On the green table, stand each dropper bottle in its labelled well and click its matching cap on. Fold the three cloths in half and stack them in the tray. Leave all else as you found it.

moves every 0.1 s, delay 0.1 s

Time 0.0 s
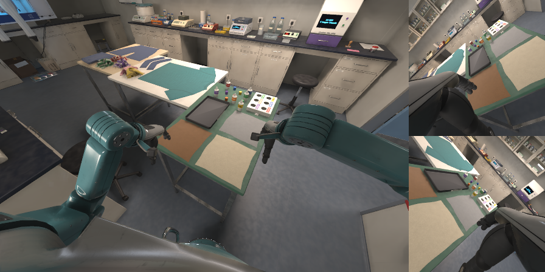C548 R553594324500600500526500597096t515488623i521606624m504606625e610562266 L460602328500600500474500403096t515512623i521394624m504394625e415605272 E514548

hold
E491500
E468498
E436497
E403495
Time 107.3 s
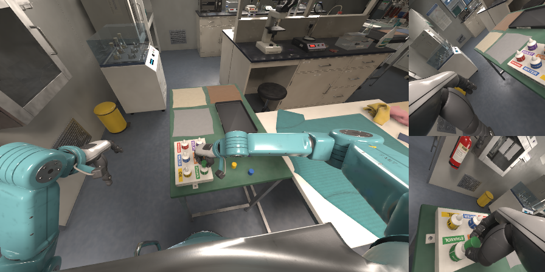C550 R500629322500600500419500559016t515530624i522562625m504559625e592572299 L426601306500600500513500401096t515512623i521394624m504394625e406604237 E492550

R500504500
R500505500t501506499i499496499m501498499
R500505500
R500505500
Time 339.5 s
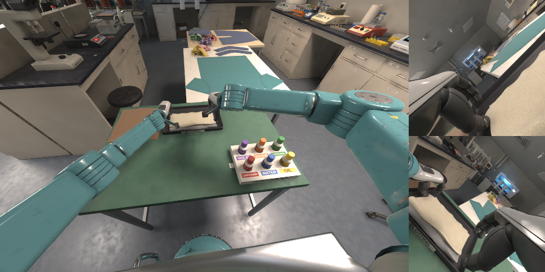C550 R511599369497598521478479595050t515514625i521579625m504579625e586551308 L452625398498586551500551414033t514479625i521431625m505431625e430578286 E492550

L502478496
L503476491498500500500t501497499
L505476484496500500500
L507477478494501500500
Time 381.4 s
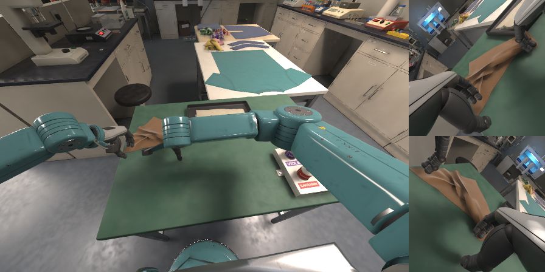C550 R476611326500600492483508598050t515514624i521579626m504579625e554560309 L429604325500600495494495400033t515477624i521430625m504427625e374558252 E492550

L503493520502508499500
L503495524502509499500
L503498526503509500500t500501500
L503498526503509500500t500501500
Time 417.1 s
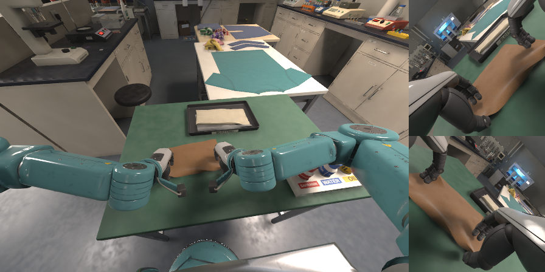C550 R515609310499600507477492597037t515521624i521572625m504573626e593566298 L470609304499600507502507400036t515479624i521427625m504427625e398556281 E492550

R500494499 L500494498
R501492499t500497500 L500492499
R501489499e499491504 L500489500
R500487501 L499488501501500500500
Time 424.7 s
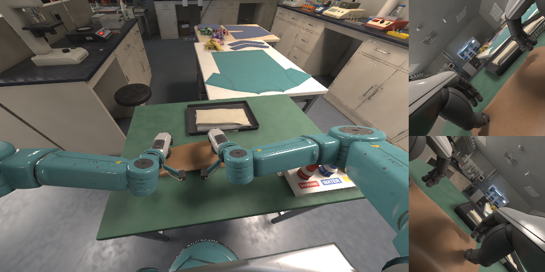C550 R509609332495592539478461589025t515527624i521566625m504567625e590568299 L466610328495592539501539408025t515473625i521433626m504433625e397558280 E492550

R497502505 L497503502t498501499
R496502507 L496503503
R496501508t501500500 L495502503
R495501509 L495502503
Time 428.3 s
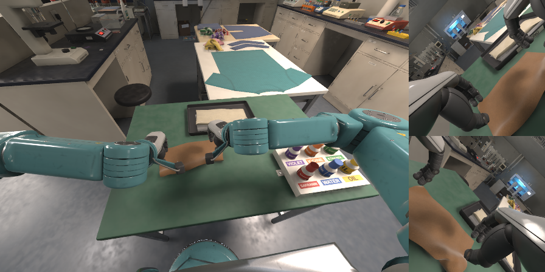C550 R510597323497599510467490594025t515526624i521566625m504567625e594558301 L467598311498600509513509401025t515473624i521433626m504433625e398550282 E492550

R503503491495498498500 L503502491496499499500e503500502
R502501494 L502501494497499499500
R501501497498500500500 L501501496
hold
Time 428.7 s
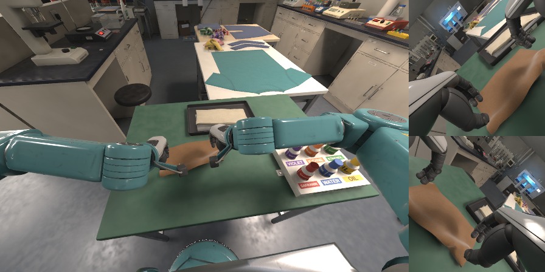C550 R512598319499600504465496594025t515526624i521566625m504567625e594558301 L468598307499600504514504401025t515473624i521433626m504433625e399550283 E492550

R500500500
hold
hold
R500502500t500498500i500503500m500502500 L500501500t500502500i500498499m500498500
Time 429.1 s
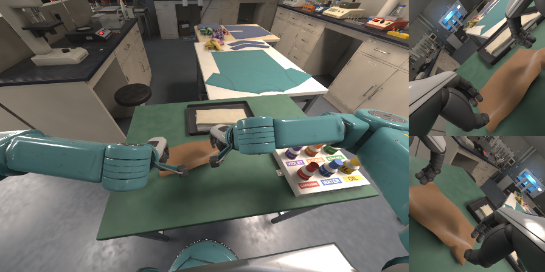C550 R512598319499600503465496594025t515526624i521566625m504567625e594558301 L468599307499600503514504401025t515473624i521433626m504433625e399551283 E492550

R499503500t500492500i500509500m500508500 L500502499t500508500i500492499m500492500
R499505499500499500500t500488500i500512500m500512500 L500505498t500510500i500491500m500490500
R499507498i500510500 L500506496500499500500
R500508498500499500500 L500508496
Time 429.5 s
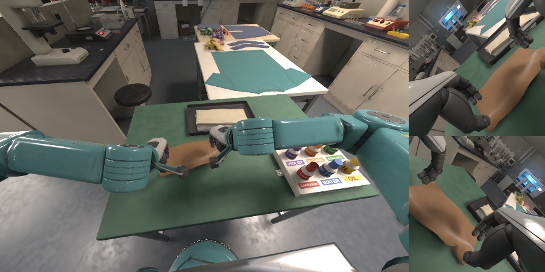C550 R512600318499600503465496593043t515518624i521576625m504576625e594559301 L468600306499600503515504401041t515481624i521425625m504425625e399552283 E492550

R500509498 L500509496m500499500
R500510499 L500509496i500499500
R499510499 L501509497500499500500
R499509499500499500500 L501509497
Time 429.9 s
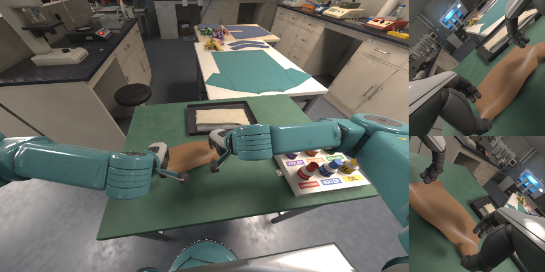C550 R512604318499600503464497593050t515514624i521579625m504579625e594561300 L468603304499600503516504401045t515483624i521424626m504423625e399554282 E492550

R500509499 L500510498
R501510499 L500510499
R500510500e500502499 L500510500
R500510500 L500509499
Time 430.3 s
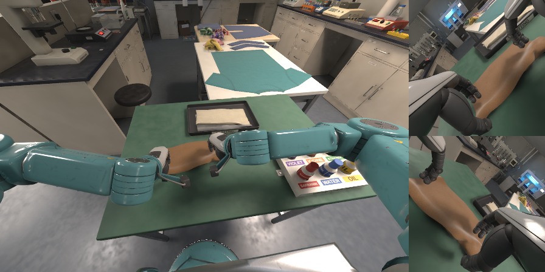C550 R512608317499600503463497593050t515514624i521579625m504580625e595563299 L468607304499600503516504401046t515484624i521423626m504423625e400557282 E492550

R500508500 L500508499
R500506500 L500506500
R500504500 L500504500
L500502500
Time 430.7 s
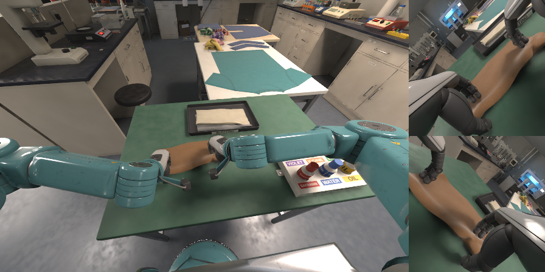C550 R511611318499600503463497593050t515514624i521579625m504580625e595564298 L468610304499600503516503401046t515484624i521423626m504423625e400559281 E492550

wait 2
R500500500
L500501500
R500501500
L500502500
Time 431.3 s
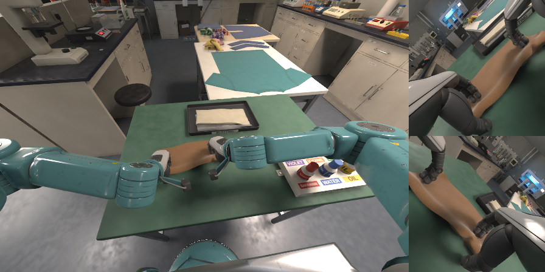C550 R511611317499600503463497593050t515514624i521579625m504580625e595564298 L468611304499600503516504401046t515484624i521423626m504423625e400559281 E492550

R500501500 L500502500
R500501500 L500502500
R500502500 L500502500
hold
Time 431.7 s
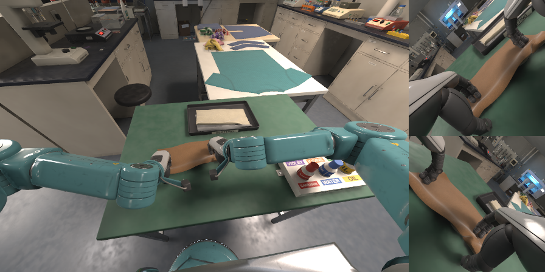C550 R511612317499600503463497593050t515514624i521579625m504579625e595564298 L468612304499600503516504401046t515484624i521423626m504423625e400559281 E492550

L500501500
Lt501500500
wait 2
R500501501t500506500i500495500m500495500 L500501501t501495500i500505500m500505500
R499501502t500511500i500489500m500489500 L500501502t500490500i500511500m500511500
R499501503t500512500i500488500m500488500 L499501504t501488500i500513500m500512500
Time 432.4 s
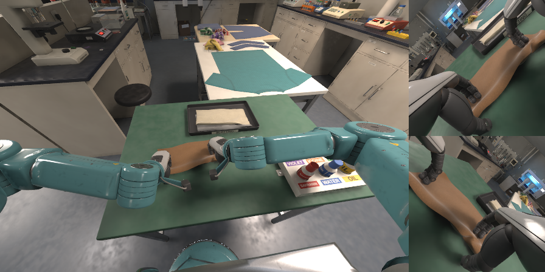C550 R511612318499600503463497593043t515517624i521575625m504575625e595564298 L468612304499600503516503401039t515481624i521428626m504427625e400559281 E492550

R498501504t500511500i500488500m500488500 L499501504t500489500i500506500m500510500
R498501504t500510500i500495500m500495500 L499501504501500500500t500494500i500505500
R499501504501500500500t500504500i500495500m500495500 L499501504
R499501504t500504500 L499501504501500500500i500501500m500501500
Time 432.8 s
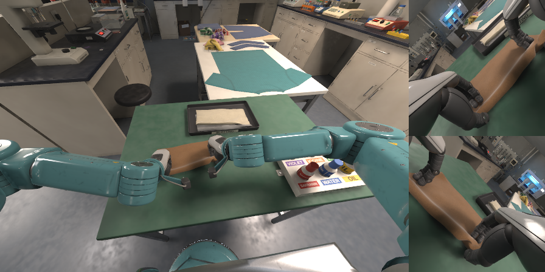C550 R511611319499600504463496593022t515528625i521564625m504565625e594564299 L468612305499600504516504401021t515473625i521436626m504437625e399559281 E492550

R499501504501500501500t500503499i500497499 L499501504502500501500t501493498i500505498m500503499
R499502504t501511497i500493498m500497499 L499501505t501487496i499509497m500505498
R499501504502500500500t501517495i500490497m500495498 L499502505502500500500t502482495i499511497m500506498
R498501504502500500500t501516495i500491497m500495498 L499501504502500500500
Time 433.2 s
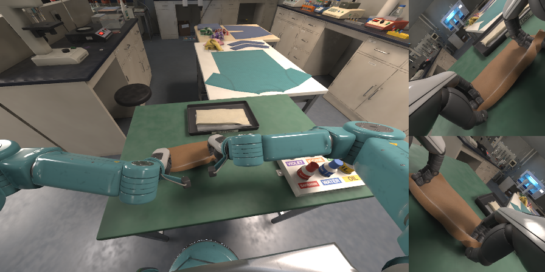C550 R510612321498600505463495593008t516536623i521557624m504560624e594565298 L468612307499600506516506401004t516462622i521445623m504442624e399559281 E492550

R498500504 L499501503502500500500
R499501504501500501500t500504499i499497499 L499501503t499497499i500503499
R499501504502500501500t500501500i499499500m500500501 Lt499500501i500501500m500500501
R499501503t500498501i500500501 Lt499502501i500500501
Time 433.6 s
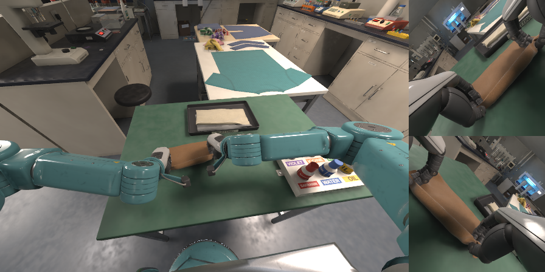C550 R510612322497600507463492593002t516540622i521556623m504558624e594565298 L467612308499600508516508402001t517460621i521445624m504443624e399559281 E492550

R499502501t500497501 L500502500t499504502
Ri500500501
R500502500t500497502 Li500499500m500500501
Rt500497502i500501501m500501501 Lt499503501
Lt499504501i500499501
Rm500500501
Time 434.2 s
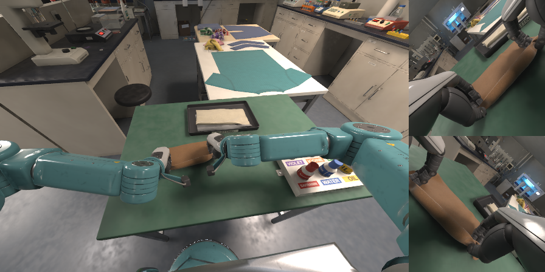C550 R509612323497600508463492593005t516538623i521557625m504558625e594565299 L467612309499600508516508402003t516462623i521444625m504444624e399559281 E492550

Li500499501
Ri500499500
hold
Rt500501500i500498499m500499500 Lt500500501i500501499m500501500
Rt500505499i500495498m500497499 Lt500497500i500503499m500502500
Rt500507498i500494498 Lt500494498i500505498m500503499
Rm500497499 Lt500494498i500505498
Rt501507497i499495498 Lt500494498m500503499
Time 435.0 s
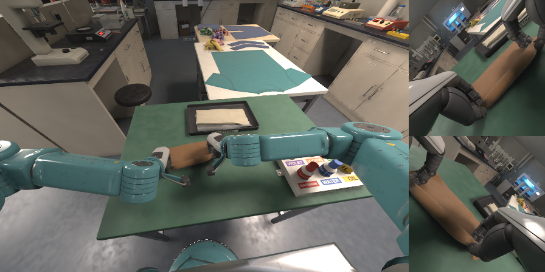C550 R509612323497600508463492593001t516539623i521554625m504556624e594565299 L467612308499600508516508402000t516461623i521446624m504446624e399559281 E492550

Rt501507498
Rm500498499
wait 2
R501501501 L499500501
R500498501 L499498501500499501500
R500494502501499500500 L500493502501498501500
R500489503501498500500 L500488503501498501500i500505499
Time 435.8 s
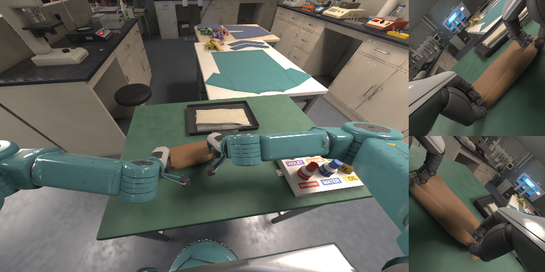C550 R509611323497600508463492593001t515539623i520554624m504555624e594565299 L467612308498600508517508402000t516461623i521446624m504447624e400559281 E492550

R500485504501497500500 L500484504501497500500
R500482504501497500500 L500482504501497500500
R501481505501498500500 L501480505502497501500t500494498
R501481505502499501500 L501480506m500502500
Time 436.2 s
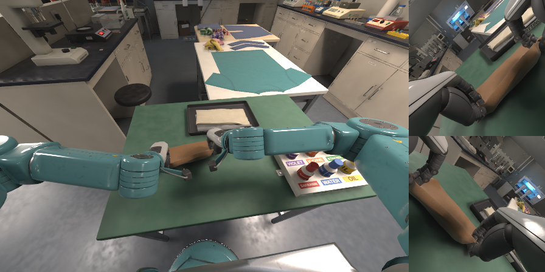C550 R509605324497600509460490591001t515539623i520555624m504555624e595561300 L467605310497599510521510403000t516461623i521447625m504447624e401556283 E492550

R501481506502500501500 L501481507502500501500e502487505
R501481506502501500500 L501481508502501501500t500493498i499505498e501484505
R502481506502501500500 L502481508502501501500e501487504
R502481507502501501500 L502481508502501501500e501490503
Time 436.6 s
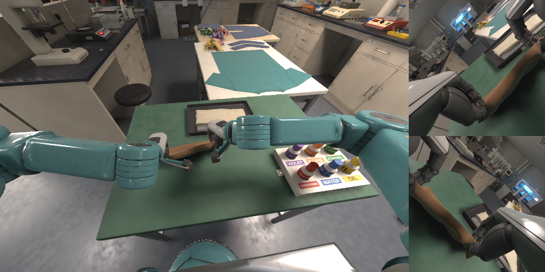C550 R510597327497599512460488591001t515539623i520555624m504555624e595557301 L468597313495599512521513403000t516461623i521447625m504447625e402551285 E492550

R503482507502502501500 L502481508502501500500e501490502
R503482507 L502482509502502500500e501489502
R503483508502501500500 L503483510502502501500m500502499
R504484509502501500500 L503485511502501501500i500506498
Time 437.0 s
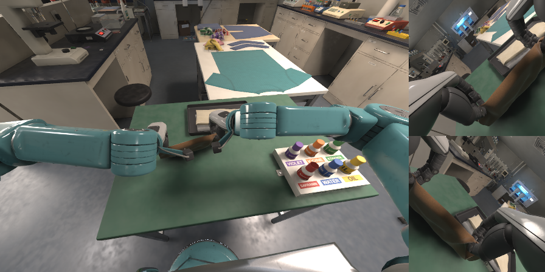C550 R511589330496599515462485591001t515539623i520555624m504555624e596553301 L469589317495599515518516403000t515461623i520446625m504447625e403546286 E492550

R505486510502502501500 L504486512502501501500
R506487511502502501500e505491499 L505487514502502501500
R506489512503502501500e505491499 L506488515503502500500
R507490513503501501500 L506489516503502500500
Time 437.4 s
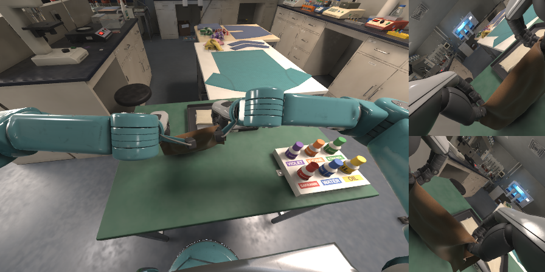C550 R513583334495598518464481592001t515539623i520555624m504555624e598550301 L470583322494598518516519403000t515461623i521447625m504448624e404543287 E492550

R508491514503501501500 L507491516503502501500
R508491515503502501500 L507492517503502501500
R508492515503502501500 L508492517503502500500
R508492515503502500500 L507492517503501500500
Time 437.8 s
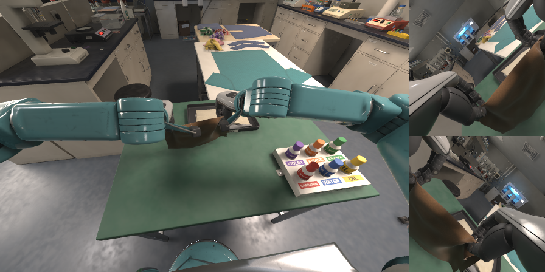C550 R516579340494597522467477591001t515539623i520555624m504555624e601548299 L473579329494597522513523404000t515461623i521447625m504448624e407541289 E492550

R508492515503502500500 L507492517503502501500
R508492514503502501500 L508492517503502501500e506492503
R508492514503502501500 L508492517503502501500
R508492514503502501500 L507492517503501501500
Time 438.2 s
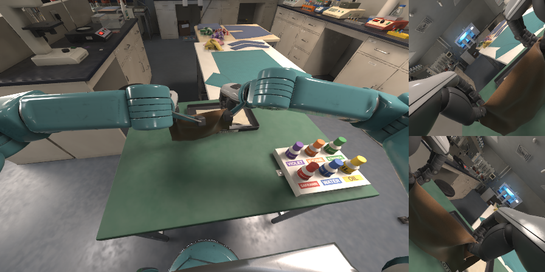C550 R520576347494596526469473591001t515539623i520555624m504555624e603547298 L477576337494596526511527404000t515461623i521447625m504448624e410539290 E492550

R507493513503501501500 L506493515503501500500
R506494510502501500500 L505494512503501500500
R504496506501501500500 L503496508
R502498504501501500500 L502498505501501500500
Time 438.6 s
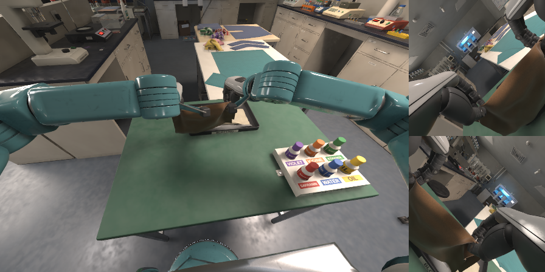C550 R523573352494595530471470591001t515539623i520555624m504555624e604547298 L479573343493595530509531405000t515461623i521447625m504448624e412538291 E492550

R501499503
hold
hold
hold
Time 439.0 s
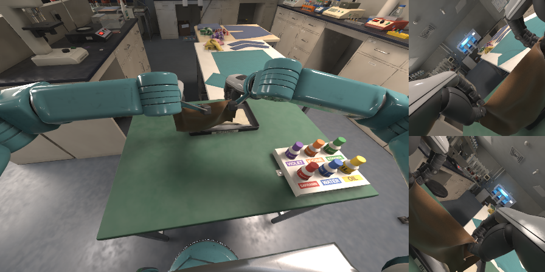C550 R523573353494595530472469591001t515539623i520555624m504555624e604547298 L479573344494595531508531405000t515461623i521447625m504448624e412538291 E492550

hold
hold
hold
hold
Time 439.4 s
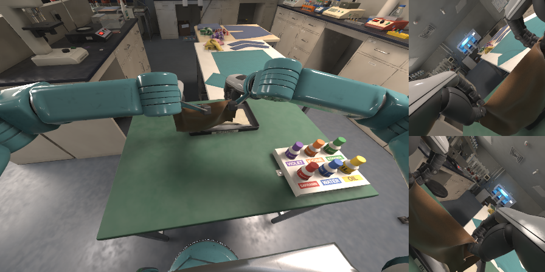C550 R523573353494595530472469591001t515539623i520555624m504555624e604547298 L479573344494595531508531405000t515461623i521447625m504448624e412538291 E492550

hold
hold
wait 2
R501500501 L501499501
R502499502 L501498503
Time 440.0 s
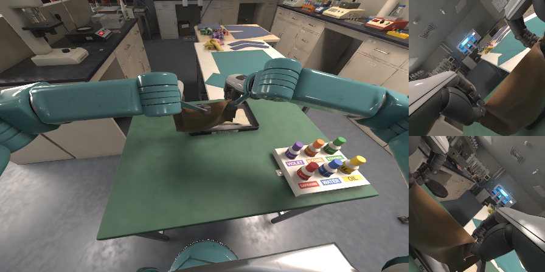C550 R523573353494595530472469591001t515539623i520555624m504555624e604547298 L479573344494595531508531405000t515461623i521447625m504448624e412538291 E492550

R503498504501500500500 L503497505501501500500
R504496506 L504497507
R505495509502501501500 L505496510502501501500
R506494511502501501500 L506495513502501501500
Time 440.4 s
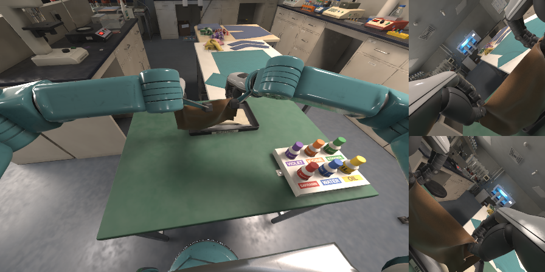C550 R525571355494595532472468591001t515539623i520555624m504555624e604546297 L481571347494594532507533406000t515461623i521447625m504448624e414538292 E492550

R508494512503501501500 L508494514503502500500
R509493514503501500500 L509493516503502500500
R509494515503501500500 L509493517503501500500
R509495515503501501500 L509495517503501500500
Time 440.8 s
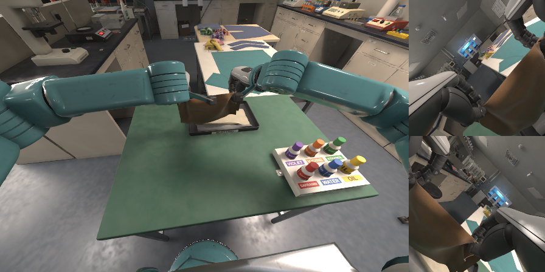C550 R528569361494593536474464590001t515539623i520555624m504555624e606546296 L485568354494593536505536407000t515461623i521447625m504448624e418537293 E492550

R509497515503501501500 L508497518503501500500e510496503
R508499516503501501500 L508499518503501501500
R508500517503501500500 L508500518502501501500
R508501517502501500500 L509501518502502500500
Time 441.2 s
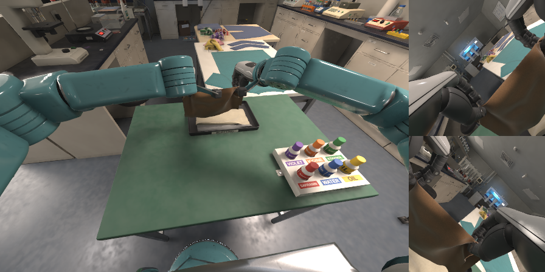C550 R532568368494592539475460588001t515539623i520555624m504555624e607546296 L488568361493592539503539408000t515461623i521447625m504448624e423536295 E492550

R509501517502501500500e501498500 L508501519503501500500
R508501517503501501500 L509501518503501500500
R509500517503501501500 L509501518503501500500
R509501517503501501500 L508501518503501500500
